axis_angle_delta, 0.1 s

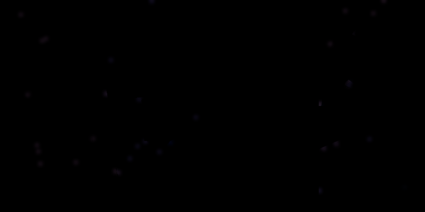R 673 -215 368, 90 -10 -42, 43 11 90, 0, tips 32 78 95, 29 110 121, 6 40 64. L 510 250 368, 17 -98 -14, -95 -20 24, 96, tips 15 12 123, 21 -106 124, 4 -106 125. Base. Camera 136 -39 649, 83 -39 -41, -42 -91 0

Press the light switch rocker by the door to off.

right position: -0.5 0.1 -0.1; rotation: -0.30 0.95 -0.03 0.1; thumb: 0.1 0.0 0.0; index: 0.0 0.0 0.0; middle: 0.0 0.0 0.0
left position: 0.0 0.0 0.0
base: 0.0 0.0 0.0
